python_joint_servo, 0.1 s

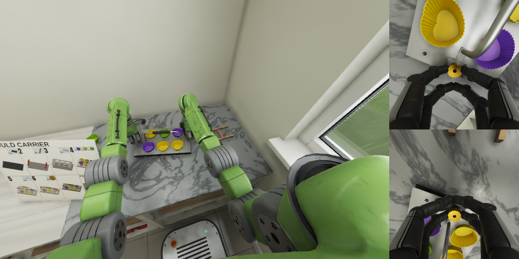R joints -7 13 67 24 133 130 -51, 596 -138 43, 0 0 -100, -98 -18 0, 0, tips 18 -7 142, 18 4 141, -18 18 146, -18 -17 146. L joints -2 34 44 22 44 -125 56, 655 176 43, 0 0 -100, -98 -18 0, 18, tips 18 18 144, 18 -16 146, -18 -5 143, -18 4 142. Torso joints 692. Base. Head -17 49. Camera 111 -23 676, 63 -19 -76, -29 -96 0
right.servo_j([-0.115, 0.222, 1.165, 0.424, 2.325, 2.266, -0.888])
right.gripper.move(0.000)
right.move_thumb(0.018, -0.007, 0.142)
right.move_index(0.018, 0.004, 0.141)
right.move_middle(-0.018, 0.018, 0.146)
right.move_ring(-0.018, -0.017, 0.146)
left.servo_j([-0.039, 0.586, 0.772, 0.391, 0.760, -2.177, 0.983])
left.gripper.move(0.018)
left.move_thumb(0.018, 0.018, 0.144)
left.move_index(0.018, -0.016, 0.146)
left.move_middle(-0.018, -0.005, 0.143)
left.move_ring(-0.018, 0.004, 0.142)
torso.move(0.692)
base.move(0.000, 0.000, 0.000)
head.move(-0.295, 0.853)

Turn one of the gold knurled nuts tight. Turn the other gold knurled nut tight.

right.servo_j([-0.116, 0.193, 1.125, 0.537, 2.270, 2.356, -0.423])
right.gripper.move(0.014)
right.move_thumb(0.018, -0.016, 0.145)
right.move_index(0.018, 0.016, 0.146)
right.move_middle(-0.018, 0.015, 0.145)
right.move_ring(-0.018, -0.014, 0.145)
left.servo_j([-0.040, 0.648, 0.662, 0.449, 0.767, -2.191, 0.468])
left.gripper.move(0.003)
left.move_thumb(0.018, -0.012, 0.128)
left.move_index(0.018, 0.030, 0.113)
left.move_middle(-0.018, 0.031, 0.115)
left.move_ring(-0.018, -0.032, 0.115)
